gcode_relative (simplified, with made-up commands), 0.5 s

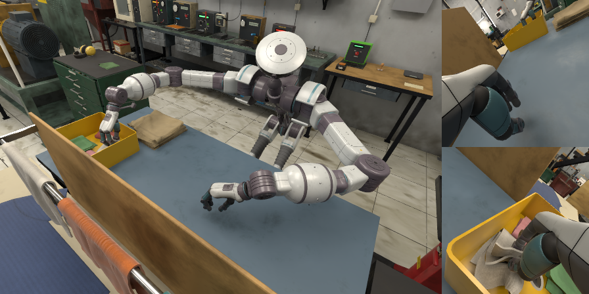R 841 -560 64, 1 1 -100, 96 29 1, 1, tips 23 49 152, 30 70 154, 5 69 154. L 826 122 65, 8 -19 -98, -42 89 -21, 24, tips 22 -36 153, 30 -80 154, 6 -81 154. Base. Camera 1312 462 825, -65 -45 -61, -60 80 5

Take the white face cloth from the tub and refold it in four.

T1 G91 G1 X7.9 Y2.3 Z23.7 A0.0 B0.0 C0.0 S0.0
T1 M100 (index) 0.0 -1.0 0.2
